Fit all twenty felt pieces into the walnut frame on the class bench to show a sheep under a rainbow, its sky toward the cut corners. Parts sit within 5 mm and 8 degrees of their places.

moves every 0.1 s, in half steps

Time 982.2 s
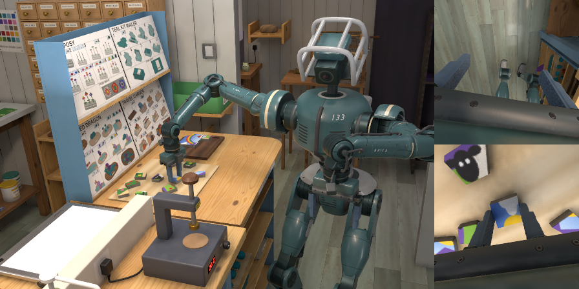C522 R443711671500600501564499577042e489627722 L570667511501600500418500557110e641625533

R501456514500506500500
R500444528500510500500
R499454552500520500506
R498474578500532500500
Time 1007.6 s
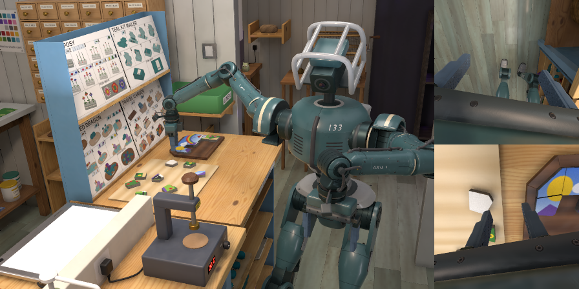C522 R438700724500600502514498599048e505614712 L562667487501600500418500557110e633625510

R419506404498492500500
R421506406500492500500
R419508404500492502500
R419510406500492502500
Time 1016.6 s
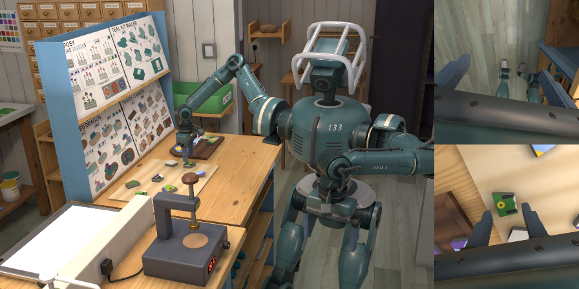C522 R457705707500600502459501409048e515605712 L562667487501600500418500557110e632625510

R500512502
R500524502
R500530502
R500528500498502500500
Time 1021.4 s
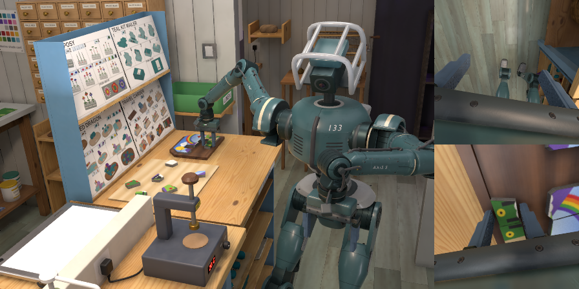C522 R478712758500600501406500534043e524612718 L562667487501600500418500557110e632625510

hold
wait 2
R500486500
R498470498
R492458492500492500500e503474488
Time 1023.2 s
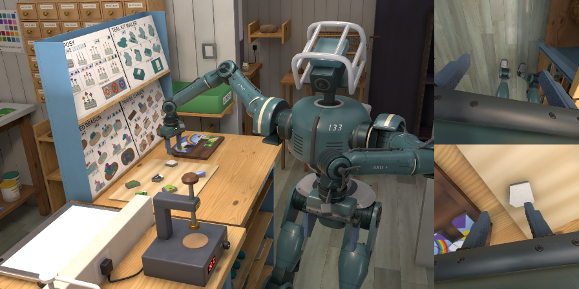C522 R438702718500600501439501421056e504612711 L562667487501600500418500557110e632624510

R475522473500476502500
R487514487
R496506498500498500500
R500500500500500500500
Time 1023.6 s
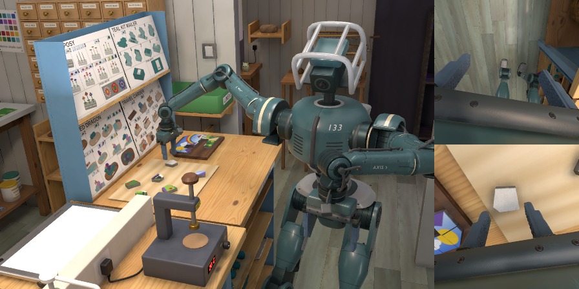C522 R435705715499600501448501415056e501615710 L562667487501600500418500557110e633624510

hold
R500502500
R502512502
R504524502
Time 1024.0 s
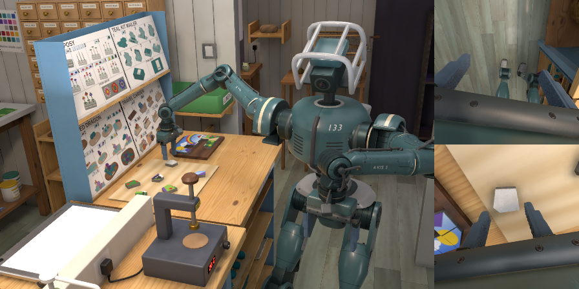C522 R435706715499600501448501414056e501616711 L562667487501600500418500557110e633625510

R502530500
R500530500
R500522500
R500514500
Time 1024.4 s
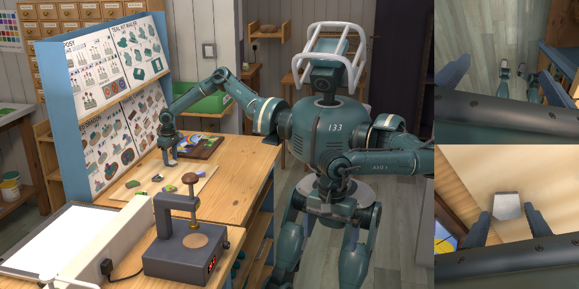C522 R435712715499600501448501414056e499618711 L562667487501600500418500557110e633625510

R500506500
hold
hold
R500500500500500500484
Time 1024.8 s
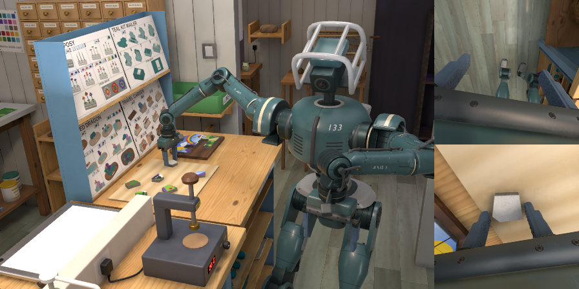C522 R435712715499600501448501414055e499618711 L562667487501600500418500557110e633624510

hold
hold
hold
hold
hold
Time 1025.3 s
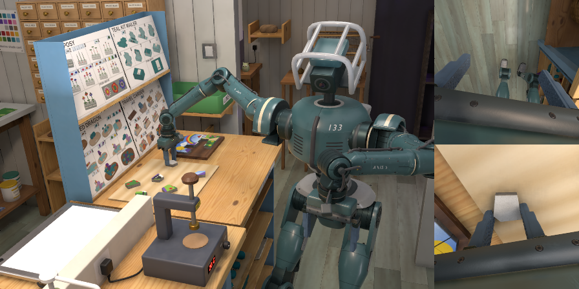C522 R435712715499600501448501414042e499618711 L562667487501600500418500557110e633624510

hold
R500488500500500500496
R500474500500502500500
R504458506500508500500
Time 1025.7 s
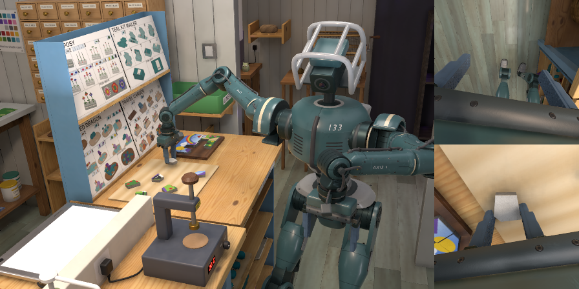C522 R435709715499600501447501415041e500617711 L562667487501600500418500557110e632624510

R509448512500518498506
R515460519500536498500
R522480529500552500500e516474495
R528490537500566500506e516472493
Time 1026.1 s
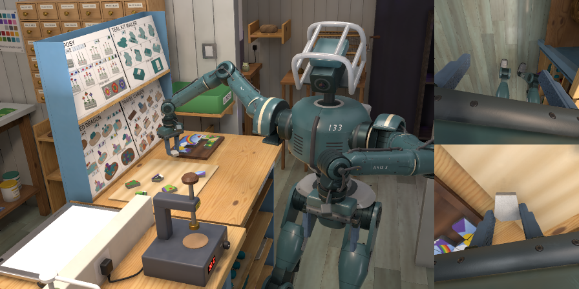C522 R439701720499600502424501435040e504612711 L562667487501600500418500557110e633625510

R532492540502572498500
R532492540502574498500
R530494540500576500500
R530494542500576500506e510482493
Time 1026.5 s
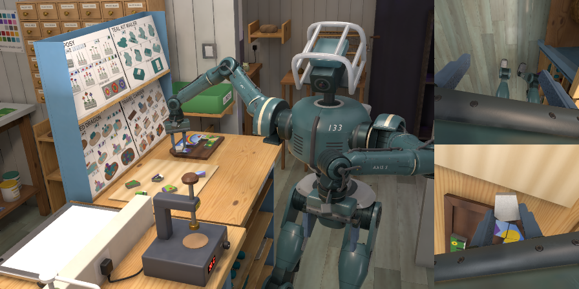C522 R446700729500600502401500487039e507608710 L562667487501600500418500557110e633625510

R532496542502574500500e506482492
R532498540502574500500e506484494
R532498538500574500500e512494503
R530500542500576500500e517502509
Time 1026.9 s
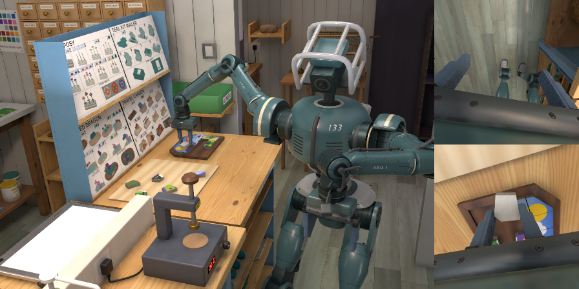C522 R453699738501600502409500542038e509605709 L562667487501600500418500557110e633624510

R530502540500574500500e519506513
R532502540502574500500e517504511
R532504540502574500500e512504507
R530504540500576500500e515508511
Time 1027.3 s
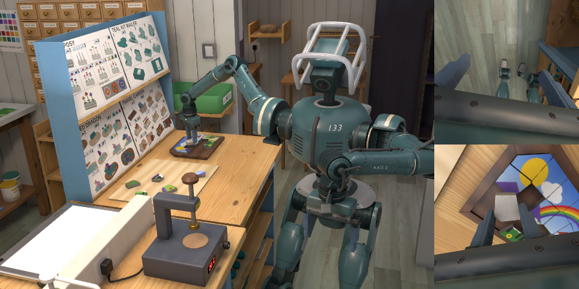C522 R460700747501600502446499584038e513606711 L562668487501600500418500557110e633625510

R530506540500576500500e515510513
R530508542500576500500e517512513
R530510540500574502500e513512511
R528510537500568502500e513512511
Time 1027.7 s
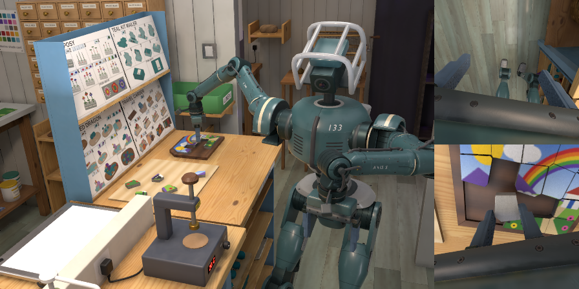C522 R467702755500600501500499600038e516608714 L562667487501600500418500557110e633625510

R524510533502560500500e513514511
R517514523502542500500
R511514513500526500500
R504510506500512500500
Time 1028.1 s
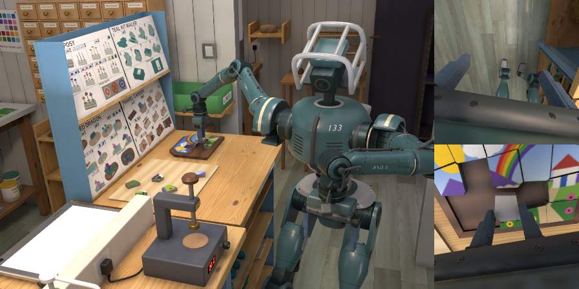C522 R470704760500600501528499596038e518611716 L562667487501600500418500557110e633625510

hold
hold
hold
R498506498500498500500
R496512496e504510506
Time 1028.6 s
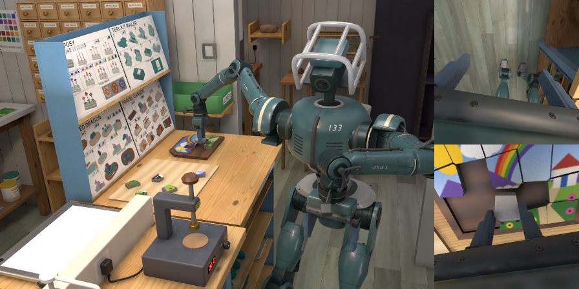C522 R470705760500600502528498596038e518611716 L562667487501600500418500557110e632625510

R496514498500498500500e507514510
R498512500e506512508
R500516500
R500518500
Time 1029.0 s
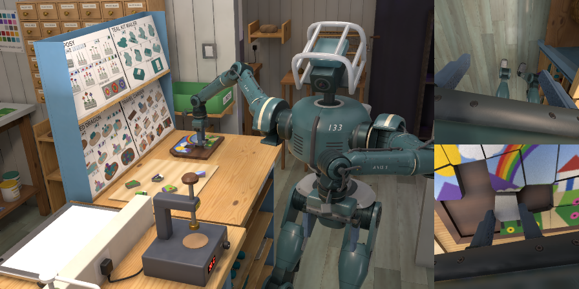C522 R470709759500600501527499596038e518614718 L562667487501600500418500557110e632625510

R500516502
R502512504
R502508502
R500506500500500500513
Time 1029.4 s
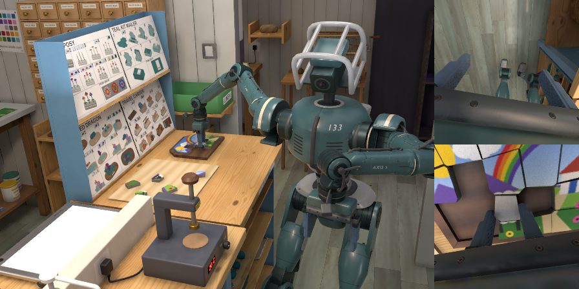C522 R470711760500600502527498596038e518616719 L562667487501600500418500557110e632625510

R500504500
hold
hold
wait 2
R500486500
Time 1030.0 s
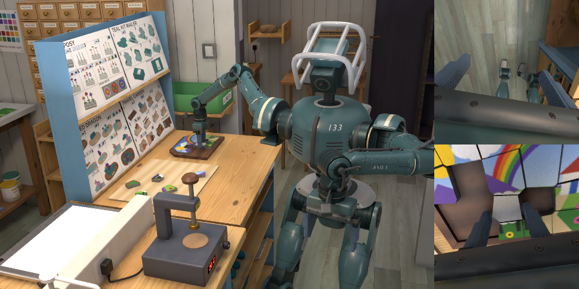C522 R470712760500600501527498596051e518616719 L562667487501600500418500557110e633625510

R500472498
R499464486500496500500
R496462470500490500505
R493470442500482500500
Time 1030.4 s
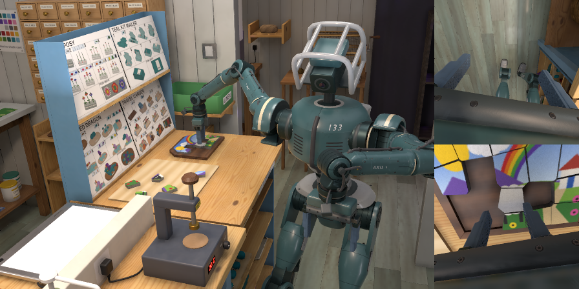C522 R470706758500600502525498597051e520611717 L562667487501600500418500557110e633625510

R489482416500474500500
R486488395500466500500e498452470
R484490383500462500500e492452466
R484492381500462500500e490460468
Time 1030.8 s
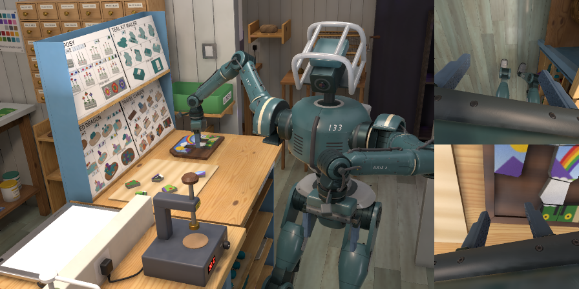C522 R466701735500600502500498600056e520600711 L562667487501600500418500557110e633625510

R484494381498462500500e488468471
R484494381498462500500
R484496381498464500500
R484496381500464500500
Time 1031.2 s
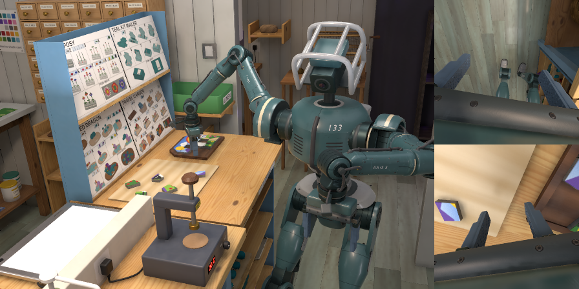C522 R463700712499600502475498597056e517594704 L562667487501600500418500557110e632625510

R484498381500462500500
R484500381498462500500e460490470
R484502383498462500500
R483502379498462500500
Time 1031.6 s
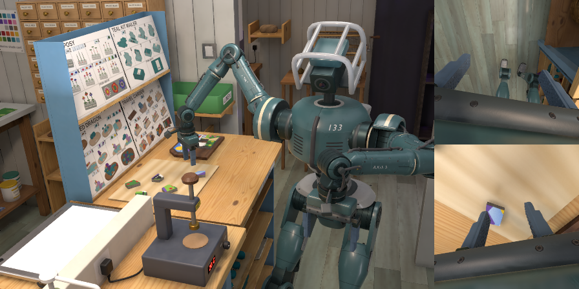C522 R458700683499600502446498584056e508591697 L562667487501600500418500557110e633624510

R481502379500462500500
R482504383500464500500
R484506383498464500500e440520465
R482508381498462500500e436526461
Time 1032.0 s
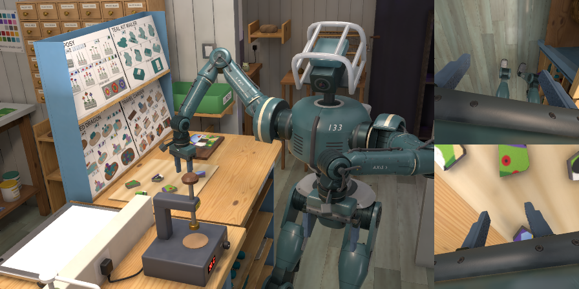C522 R454701656499600502424498565056e496594690 L562667487501600500418500557110e633624510

R482508383498462500500e436534461
R482508391498466500500e440540463
R485510405498470500500e446540465
R490514432498480500500
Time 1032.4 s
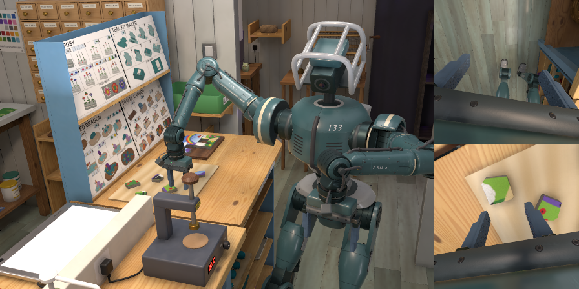C522 R451703633499600502410498543056e483602682 L562667487501600500418500557110e633625510

R494514460498488500500
R495508482
hold
R500500498
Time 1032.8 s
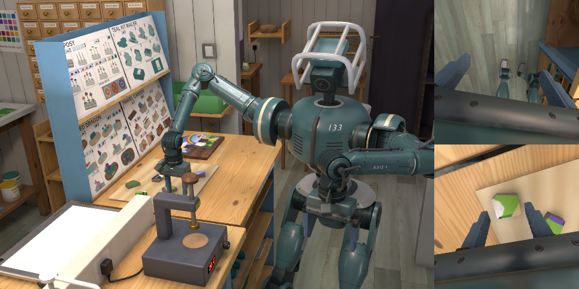C522 R450705627499600501408499538056e479606679 L562667487501600500418500557110e633624510

hold
R500502500
R500512502
R502522502
R502528502
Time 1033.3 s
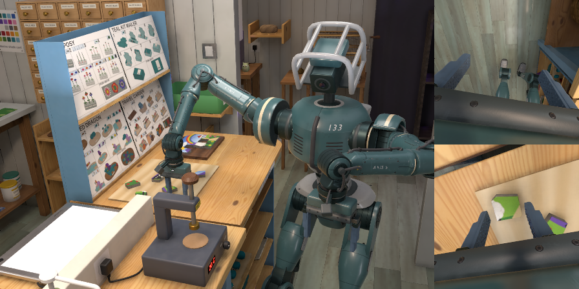C522 R450708627499600501408499538056e478607679 L562667487501600500418500557110e633625510

R500528500
R498520500
R500512500
hold
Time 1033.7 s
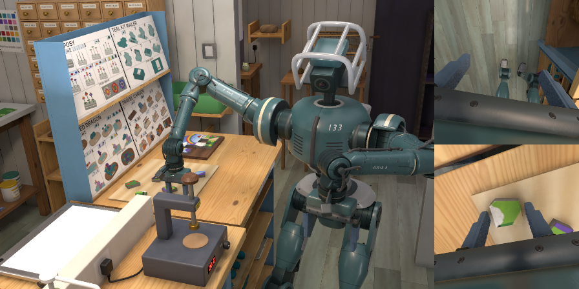C522 R450712627499600501408499538056e477609678 L562667487501600500418500557110e633625510

hold
R500500500500500500484
hold
hold
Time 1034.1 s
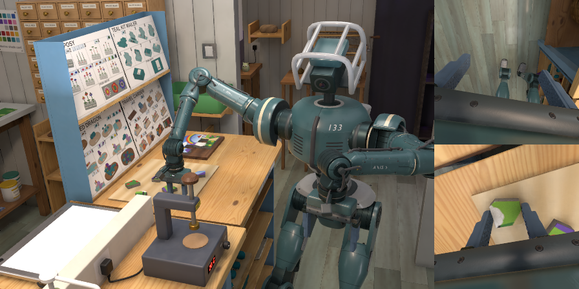C522 R450713627499600501408499538047e476609678 L562667487501600500418500557110e633625510

hold
hold
hold
hold
R500490500
